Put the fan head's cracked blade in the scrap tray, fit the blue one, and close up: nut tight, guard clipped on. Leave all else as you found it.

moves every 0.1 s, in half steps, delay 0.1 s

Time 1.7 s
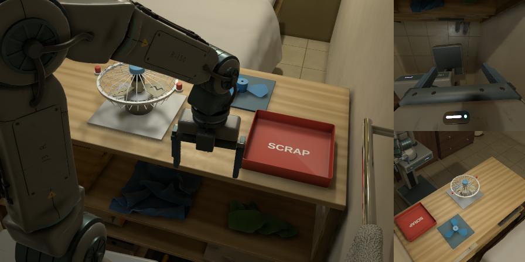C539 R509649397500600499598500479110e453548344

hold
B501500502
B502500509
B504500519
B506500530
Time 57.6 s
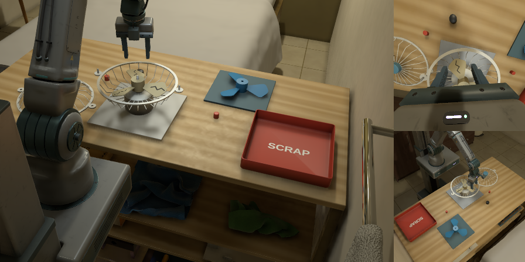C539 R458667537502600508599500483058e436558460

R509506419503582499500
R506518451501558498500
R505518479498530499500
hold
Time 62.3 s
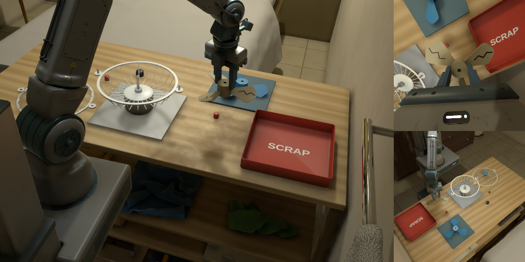C539 R530664496506599508577500436038e460562453

R608526457
R609526460
R609528460
R607530459
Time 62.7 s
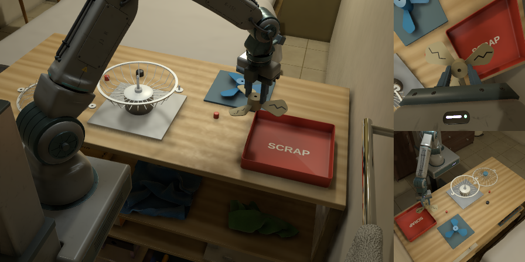C539 R552670488506599508577500436038e476571455

R606534458
R599544460
R588556465
R562560476
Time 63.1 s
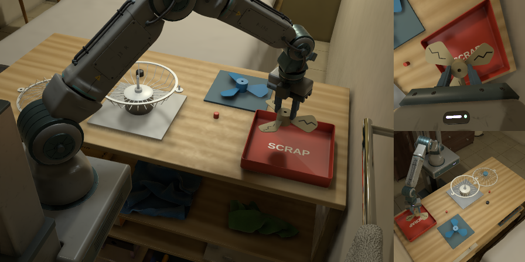C539 R570677481506600508577501436038e487580454

R536554486
R512532496
R503512499
hold
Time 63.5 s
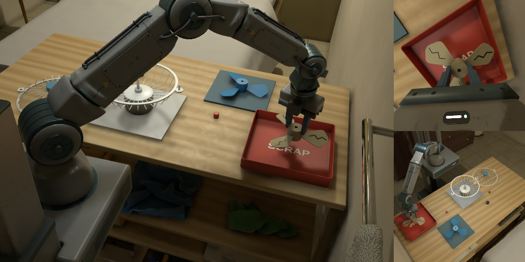C539 R577686478507599508577500436038e496589454

hold
R500500500
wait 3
R500522500
R500544500
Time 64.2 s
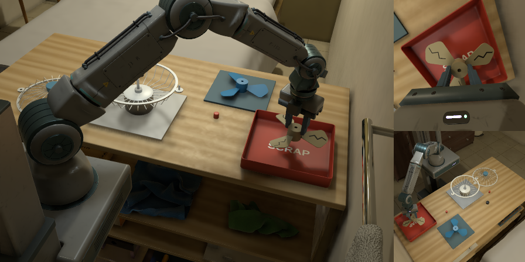C539 R577686478507599508577500436038e496590454

R500556500
R500548500
R500538500
R500528500
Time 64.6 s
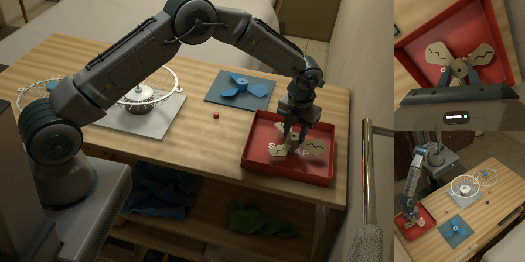C539 R577696478506599508577500436038e499594455

R500514500
hold
hold
R500502500500500500520
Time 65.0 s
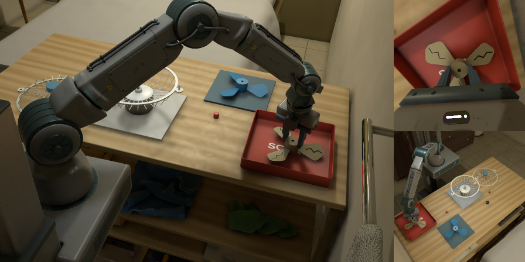C539 R577699479507599508577500436038e500595455

hold
hold
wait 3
R500476500
R498452503
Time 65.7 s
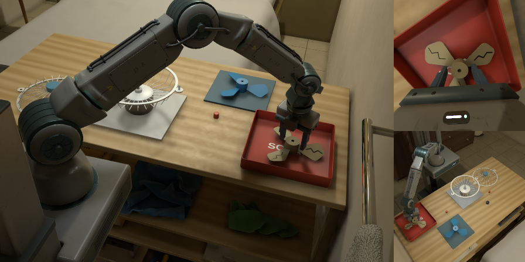C539 R577699479507599508577500436058e499595455

R493440517
R485452536
R475466565
R466480586
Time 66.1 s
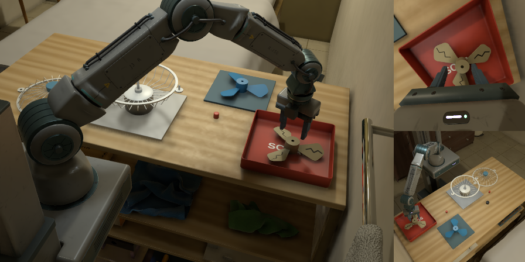C539 R575689483507599508577500436058e495590457

R461488601
R460494606
R460496606
R459498605
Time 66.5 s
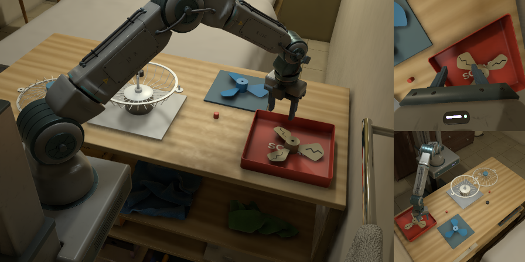C539 R567686503507599508577500436058e490591467

R459498605
R461498604
R461496604
R460498603
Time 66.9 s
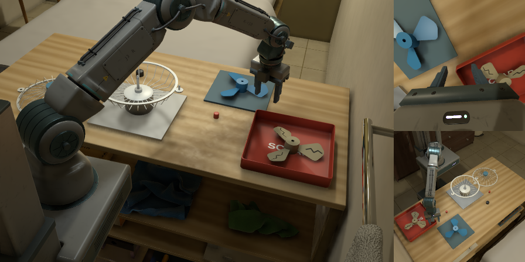C539 R559686523507599508577500436058e485596476

R459496605
R460498603
R462500600
R465506592
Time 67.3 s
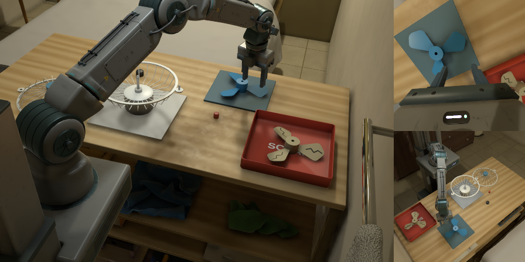C539 R551685544507599508577500436058e482605485

R473514569
R484524542
R493518517
R498508506
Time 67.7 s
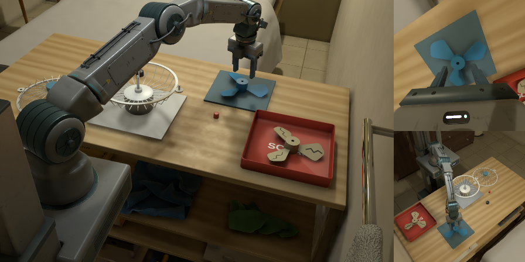C539 R546689556507599508577500436058e482614490

hold
hold
hold
hold
hold
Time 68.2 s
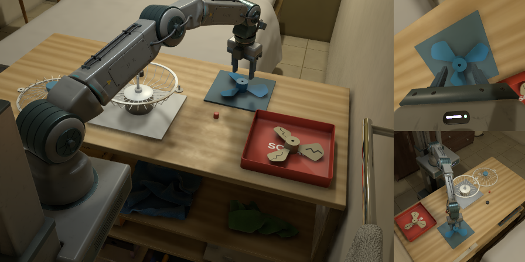C539 R546689557507599508577500436058e482614490

R500518500
R502538501
R502550501
R502544501
R500524500
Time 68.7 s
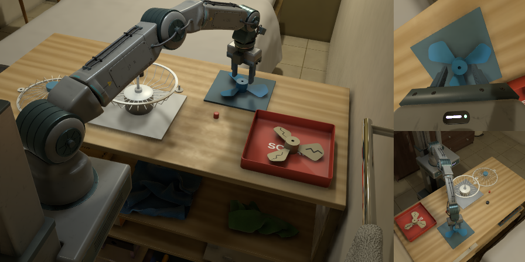C539 R547696557507599508577500436058e482618491

R500510500
hold
R500500500500500500460
R500500500500500500460
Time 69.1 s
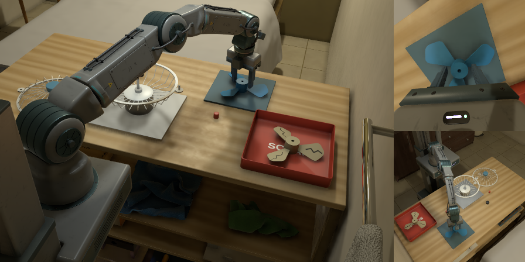C539 R547698557507599508577500436056e483619491

R500500500500500500460
hold
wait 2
R500478500
R498456499
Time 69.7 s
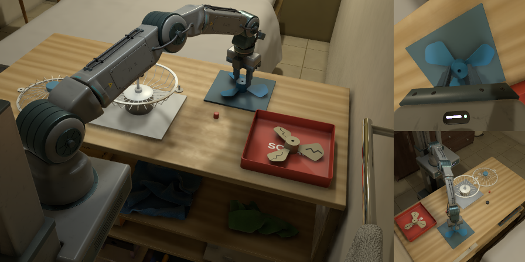C539 R547698557507599508577500436038e483619491

R492428497
R481416492
R460410485
R439416476
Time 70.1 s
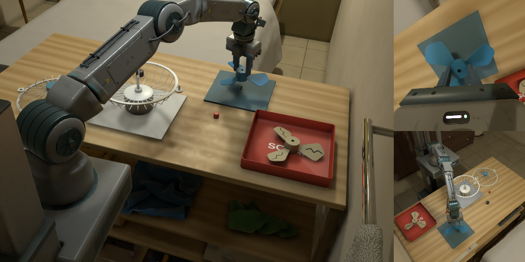C539 R543682555507599508577500436038e478606489

R420428468
R410442466e421394474
R402456463
R400464462
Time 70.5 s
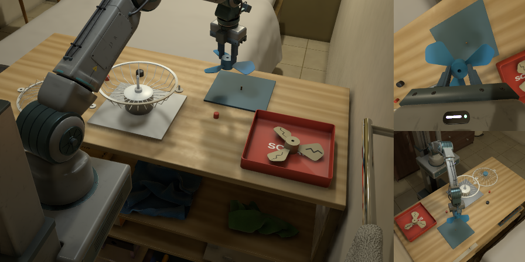C539 R526670549507599508577500436038e464585483

R399470461
R399474461
R396478461
R396480461
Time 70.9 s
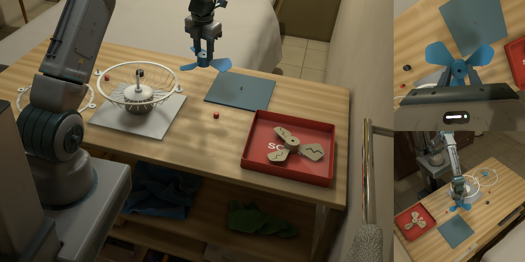C539 R505665541507599508577500436038e450570474

R395482459
R394482460
R396482461
R396482461
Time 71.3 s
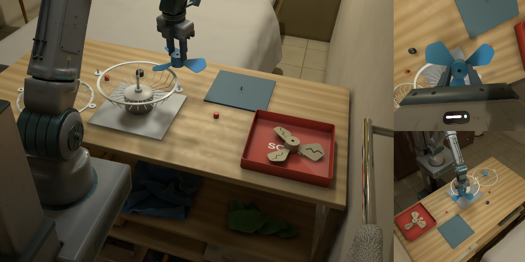C539 R485661533507599508577500436038e438560463

R396482461
R399486461
R411498467
R429516474
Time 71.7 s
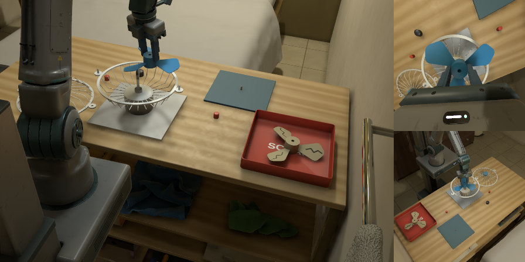C539 R465659525508599508577499436038e431554452

R455530484
R480534494
R497524498
hold
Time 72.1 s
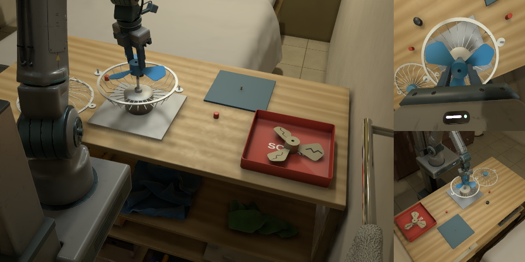C539 R459664523507599508577499436038e429554452

hold
R500500500
hold
hold
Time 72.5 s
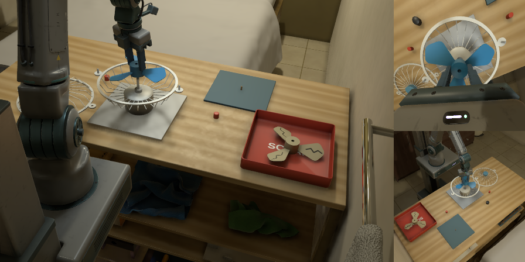C539 R459665523507599508577499436038e429554452

hold
R500506500
R500512500
R500512500
hold
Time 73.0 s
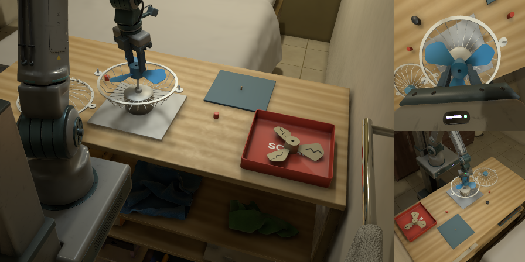C539 R459667523507599508577499436038e429555453

R500500500
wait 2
R500506500
R500512500
R500516500
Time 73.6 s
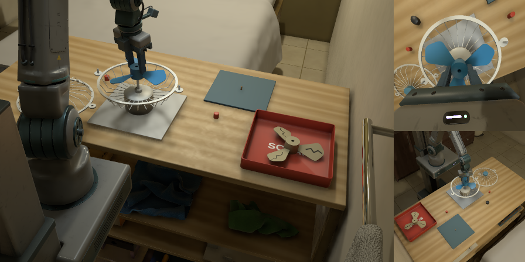C539 R459668523507599508577499436038e429555454

R500512500
R501508498
hold
hold
R500502500
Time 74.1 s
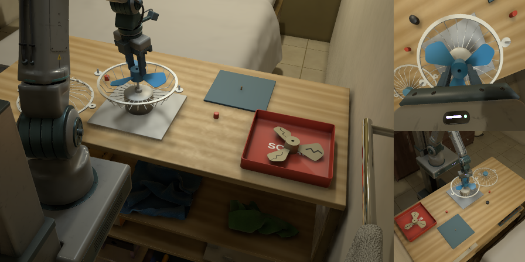C539 R459669523507599508577500436038e429555455

R501500503
R498500499
R498500496
R499500497
R503502499
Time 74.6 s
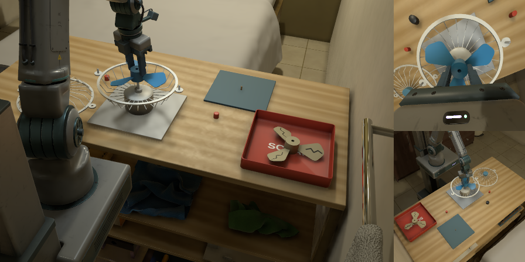C539 R459669523508599508577499436038e429555454

R499502502
hold
R498500499
R501500496
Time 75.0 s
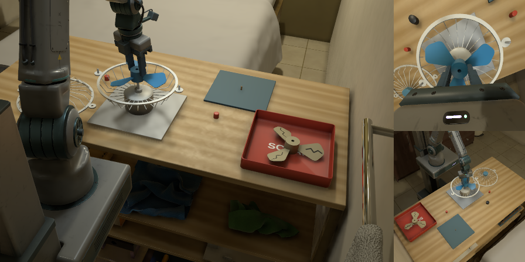C539 R459669523507599508577499436038e429555455

hold
R500502500
hold
hold
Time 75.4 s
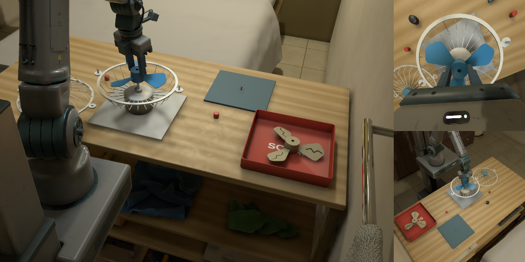C539 R459670523507599508577499436038e430555455

hold
R500520500
R500540500
R500548500
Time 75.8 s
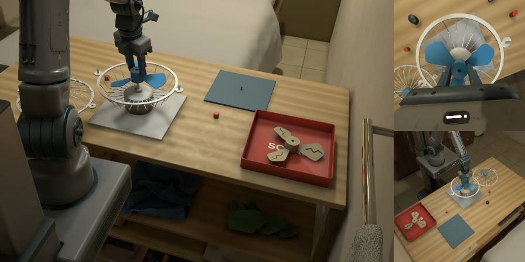C539 R459672523507599508577499436038e430557457

R500536500
R500518500
hold
hold
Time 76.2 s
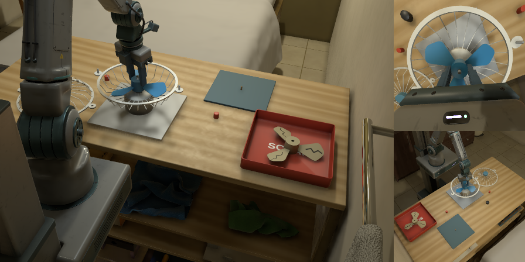C539 R459678523507599508577499436038e430558460

R500502500500500500520
hold
hold
hold
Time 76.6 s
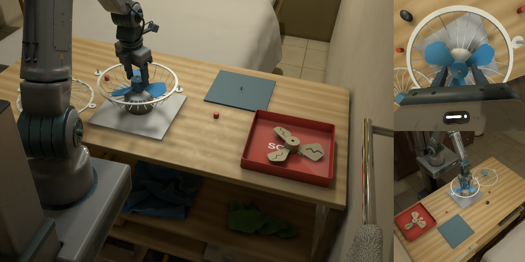C539 R459678523507599508577499436058e430558461

hold
hold
R500472500500496500500
R499444504500488500500
R497434522499466502500
